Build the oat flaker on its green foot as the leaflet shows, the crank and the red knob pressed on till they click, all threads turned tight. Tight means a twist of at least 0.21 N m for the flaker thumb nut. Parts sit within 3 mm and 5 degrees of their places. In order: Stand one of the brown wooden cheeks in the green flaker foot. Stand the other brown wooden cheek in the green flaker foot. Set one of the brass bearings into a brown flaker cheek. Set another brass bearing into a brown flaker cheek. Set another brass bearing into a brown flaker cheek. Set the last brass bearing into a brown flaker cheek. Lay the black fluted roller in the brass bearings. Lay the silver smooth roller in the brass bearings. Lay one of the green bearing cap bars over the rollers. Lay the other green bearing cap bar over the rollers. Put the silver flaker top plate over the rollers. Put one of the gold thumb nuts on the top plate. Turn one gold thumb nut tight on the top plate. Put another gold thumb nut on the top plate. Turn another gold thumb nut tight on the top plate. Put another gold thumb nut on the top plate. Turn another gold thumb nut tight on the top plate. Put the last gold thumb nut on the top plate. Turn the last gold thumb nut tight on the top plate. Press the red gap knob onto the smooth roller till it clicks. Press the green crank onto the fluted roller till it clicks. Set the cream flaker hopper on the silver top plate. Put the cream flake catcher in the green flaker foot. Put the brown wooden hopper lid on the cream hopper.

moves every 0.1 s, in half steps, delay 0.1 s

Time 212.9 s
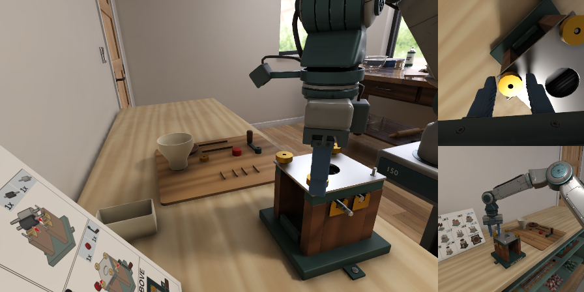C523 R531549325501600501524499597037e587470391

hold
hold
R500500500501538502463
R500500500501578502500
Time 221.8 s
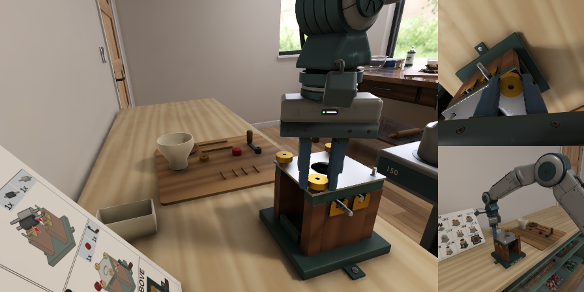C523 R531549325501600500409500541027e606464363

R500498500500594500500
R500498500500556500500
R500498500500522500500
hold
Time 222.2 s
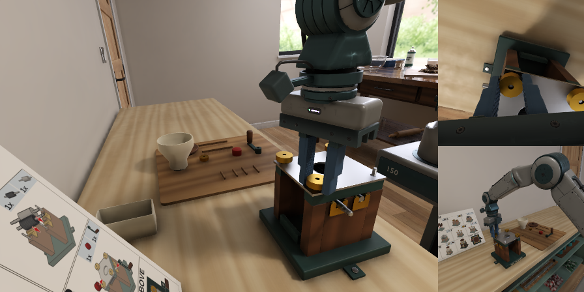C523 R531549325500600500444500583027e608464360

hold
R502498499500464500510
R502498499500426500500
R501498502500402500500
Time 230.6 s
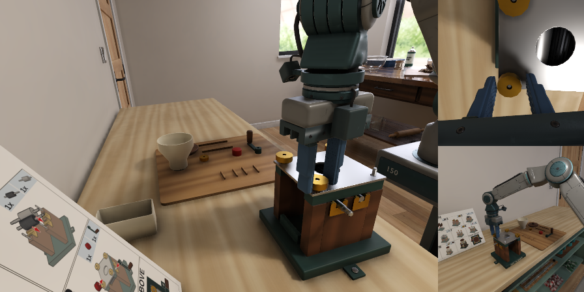C523 R532550325501600501586499552037e591467386

hold
hold
R500500500500534500463
R500500500500570500500
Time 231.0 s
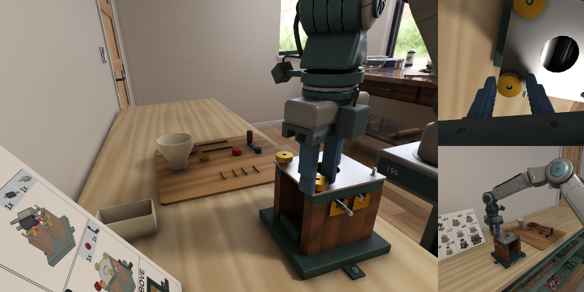C523 R532550325501600501585499553037e592467386

R500500500500594500500
R504500500500604500500
R503500498500608500500
R502498499500608500500
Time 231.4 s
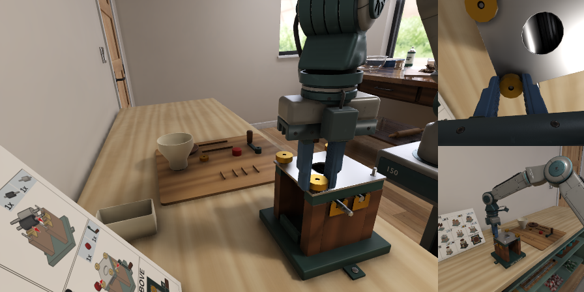C523 R531550325501600501599500488027e595465381

R502498499500608500500
R502498499500608500500
R502498499500608500500
R502498499500608500500
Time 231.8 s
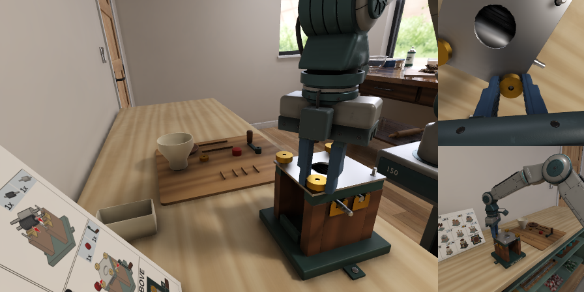C523 R532550325501600501561500421027e598464377

R502498499500610500500
R500498500500610500500
R500498500500608500500e508498486
R500498500500606500500
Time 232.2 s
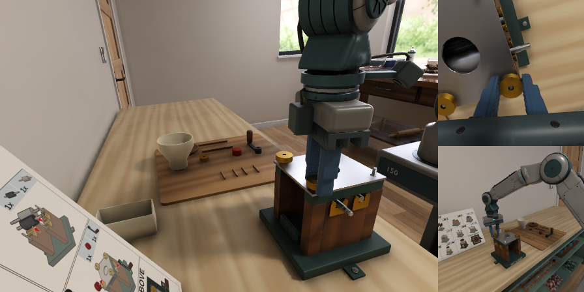C523 R532550325501600501487501401027e600463373

R500498500500598500500
R500498500500584500500
R500498500500552500500
hold
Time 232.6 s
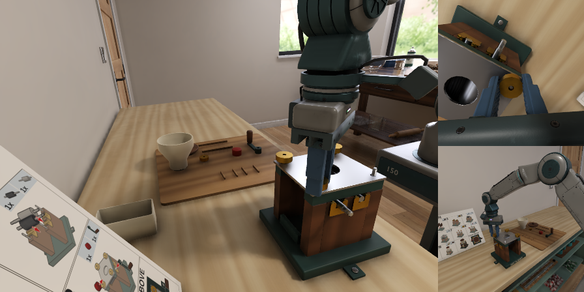C523 R532550325501600501430501429027e602463370

hold
R501498502500502500500
R501498502500506500500
R501498502500526500500
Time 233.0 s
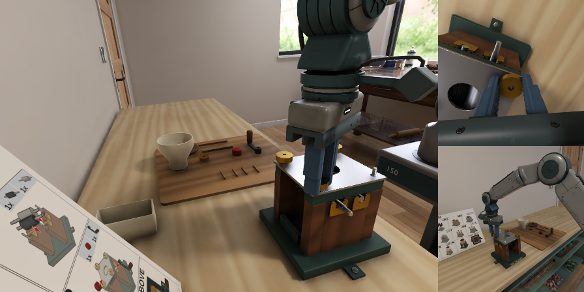C523 R532550325501600501427501432027e602463370

R501498502500550500500
R501498502500562500500
R501498502500560500500
R501498502500540500500
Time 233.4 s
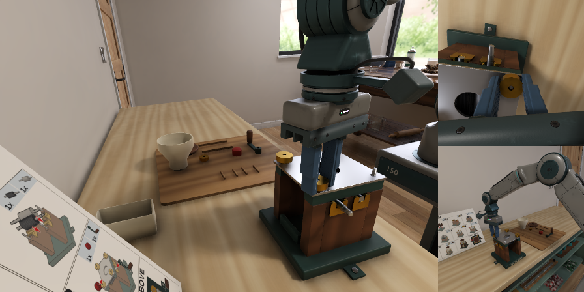C523 R531550324501600500409501459027e603463368

hold
hold
hold
R501498502500504500518
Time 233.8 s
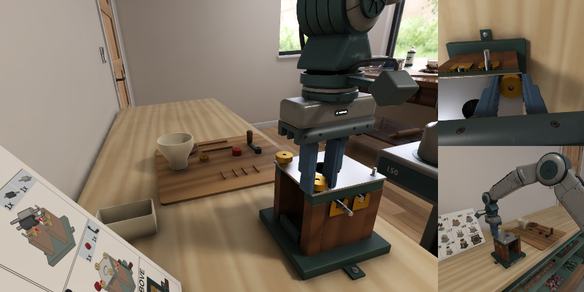C523 R531550324501600500405501469027e604463367

hold
hold
hold
R499490503502502499500
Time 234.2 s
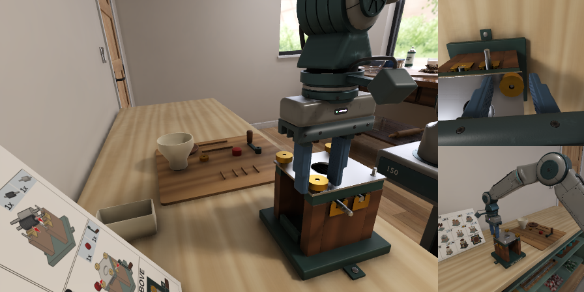C523 R531549325501600500405501470045e604463368

R497468507
R484452528500506500500
R467450565500512500500
R448460597500518500500
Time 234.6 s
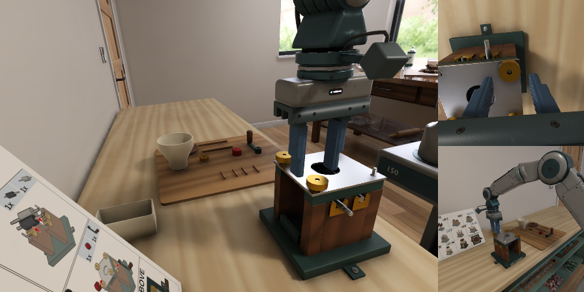C523 R528541331501600501403501475045e604462370

R440474613500524500500
R438488617500530500500
R439500619500534500500
R438512617500538500500
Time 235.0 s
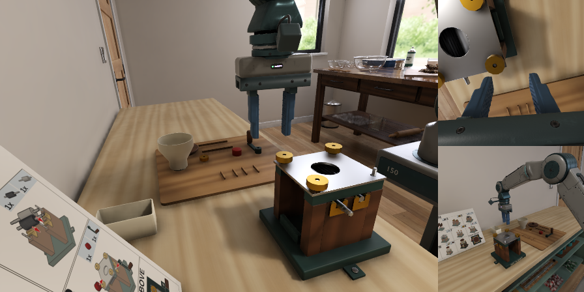C523 R515538355501600500400501495045e598463378

R438522617501542502500
R439530616501546502500
R440536613500548500500
R440540613500550500500
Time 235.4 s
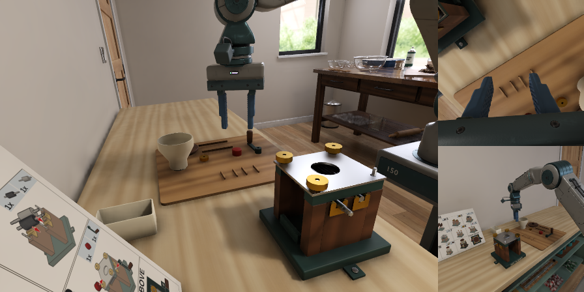C523 R504543376501600500403501523045e591467382

R438542614501550502500
R440540613501550502500
R441538615500550500500
R442544610500548500500
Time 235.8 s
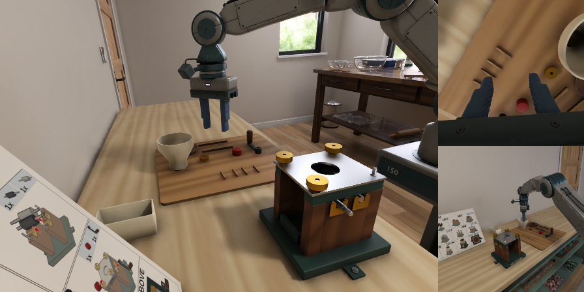C523 R489552403501600500420501560045e575482393

R448552599500542500500
R461554575501532502500
R478552541501518502500
R492538514
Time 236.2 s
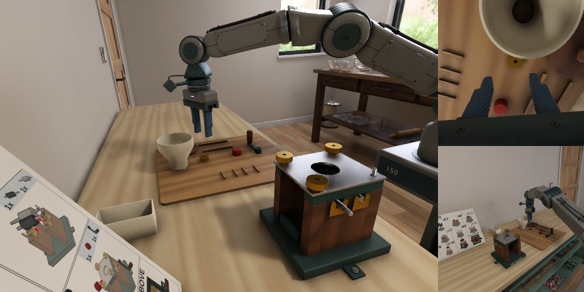C523 R481563419501600500437500577045e566497402

hold
R500504500
hold
hold
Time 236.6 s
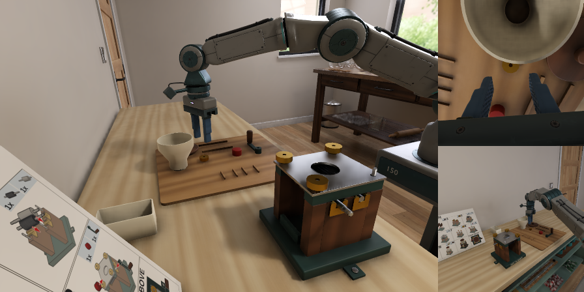C523 R480566419501600501437500577045e566498402

R500524500
R500548500
R499568498
R499568498
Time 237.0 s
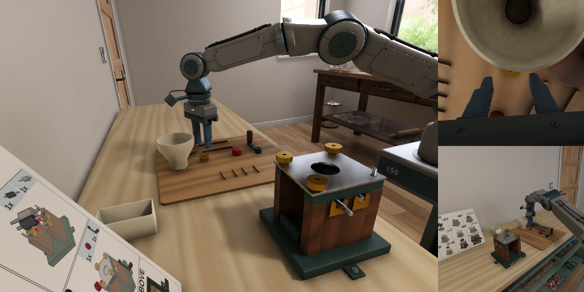C523 R480574419501600501437500577045e565500401

R502556499
R500538500
R500516500
hold
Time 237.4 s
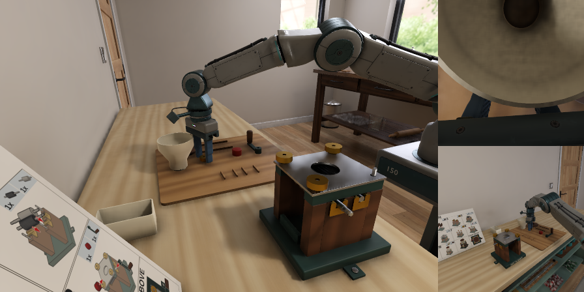C523 R480583419501600501437500577045e564503401

R500500500
hold
R500500500500502500473
hold
hold
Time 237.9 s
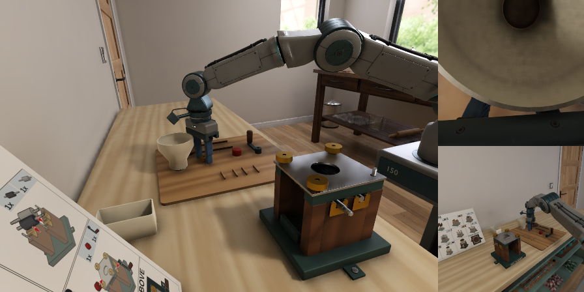C523 R480583419501600501437500578027e564503401

hold
R500496500500498500500
R503478498500496500500
R508458490500490500500
R525450471500470500500e529444490
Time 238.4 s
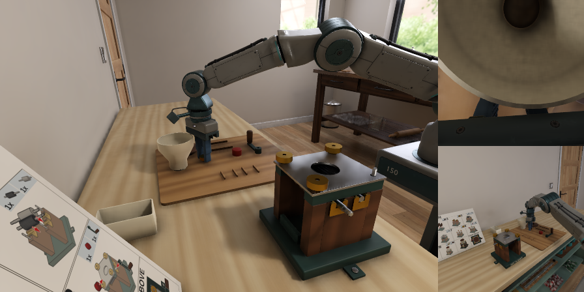C523 R481580419501600501436500577027e565500400

R541454452500448500500
R549458442500432500500
R549464442500426500500
R544470450500424500500
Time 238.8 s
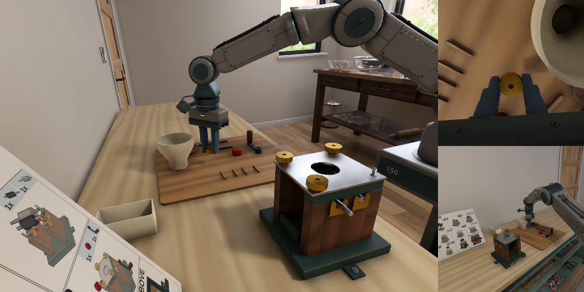C523 R489571409500600501411500546027e574484396

R540474457502422499500
R532478464502422499500
R529482466499422498500
R526482470499424498500
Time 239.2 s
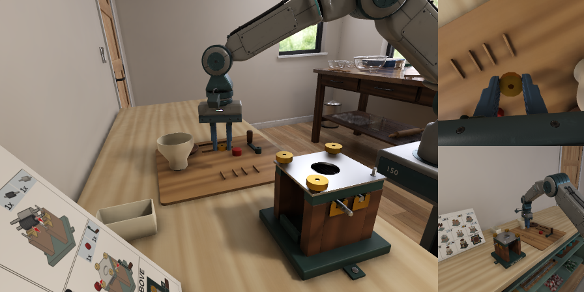C523 R497566400500600501400500491027e581476395

R526480470500424500500
R525480468500422500500
R528482469500422500500
R526482470499422498500
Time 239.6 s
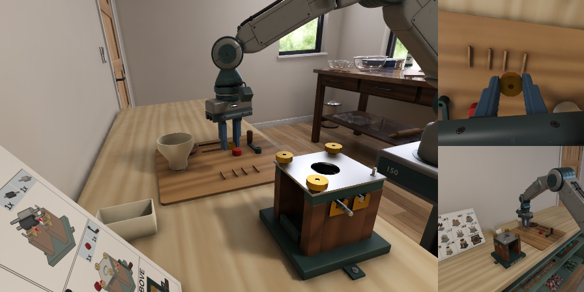C523 R502562394500600501421500439027e586470396

R526482470499422498500
R526482470500424500500
R528482469500424500500
R526480470500422500500
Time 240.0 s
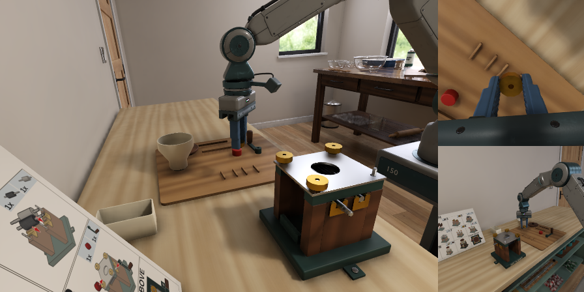C523 R508558388500600500465500406027e591466398

R526482470500422500500
R526482470502422499500
R526482470502422499500
R526482470500422500500e518488515
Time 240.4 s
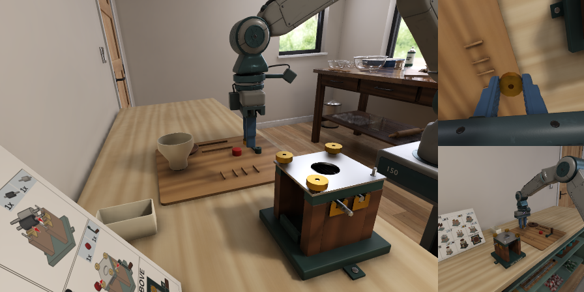C523 R514554381501600501522501402027e595463399

R526482470500424500500
R526480470500424500500
R527482467499422498500
R525482468499422498500
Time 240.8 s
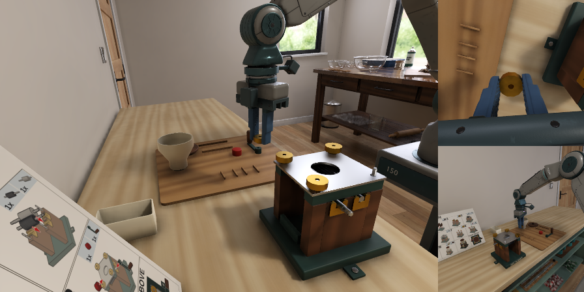C523 R519551375501600500571500429027e599460401

R526482470500422500500
R526482470500422500500
R525482468500422500500
R525482468500424500500
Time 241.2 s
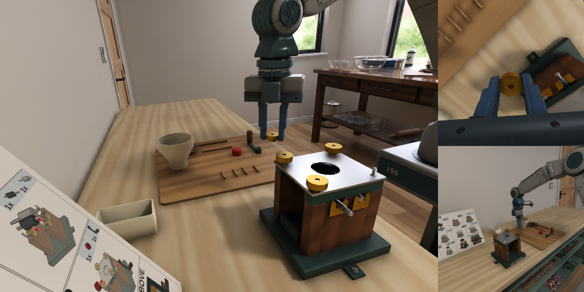C523 R525547369501600500598499479027e602458402

R525482468500424500500
R525482468500422500500
R526482470500422500500
R526482470500422500500
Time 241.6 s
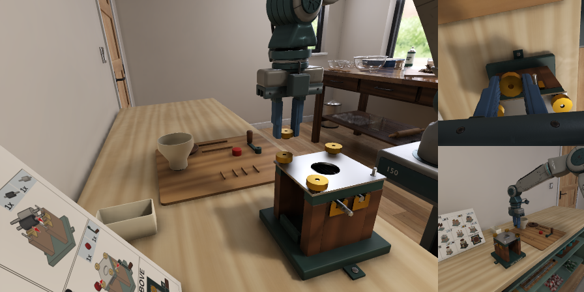C523 R530543362501600500594499534027e605457403

R526480470500422500500
R525482468500422500500e504498511
R525482468499424498500
R526482470499424498500
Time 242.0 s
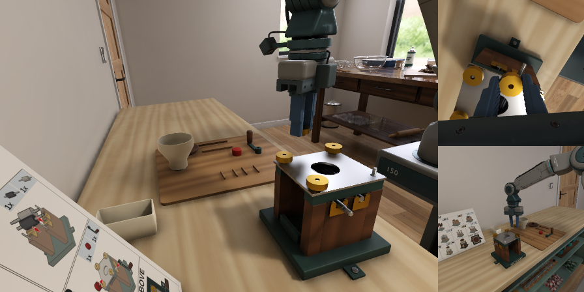C523 R536539355501600500560500580027e606456404

R527482467500422500500
R530486465500422500500
R531490463500422500500
R535500458500422500500
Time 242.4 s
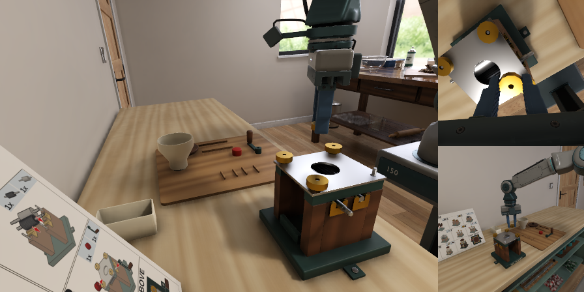C523 R542536349501600500508500600027e607456405

R543508451500424500500
R547516446500426500500
R548520443499430498500
R539520453499446498500
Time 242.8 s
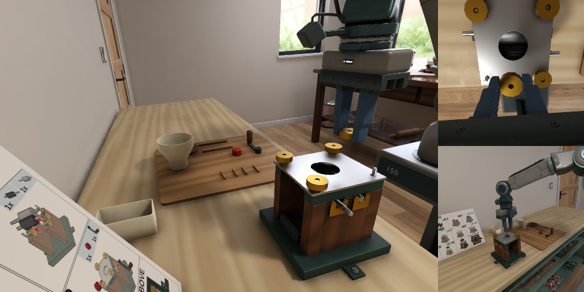C523 R551538338501600500455500589027e605457404

R529516466500464500500
R514508485498482501500
hold
hold
